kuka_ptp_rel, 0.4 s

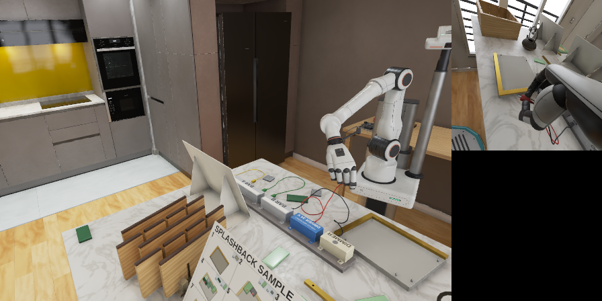R joints 31 -5 125 27 70 -99, 470 -57 143, -10 21 -97, 87 49 2, 0, tips 25 50 154, 26 80 156, 9 64 89, -15 61 79, -31 60 72. Torso joints 491. Base. Camera 1623 164 795, -72 -57 -40, -60 80 -4

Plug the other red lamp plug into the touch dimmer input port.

PTP_REL {A1 -8.76, A2 -9.36, A3 2.90, A4 -2.47, A5 -20.32, A6 36.52}
GRIP(0.0)
SET_thumb({thumb_x 0.0, thumb_y 1.0, thumb_z -0.5})
SET_index({index_x 0.0, index_y -1.0, index_z -0.5})
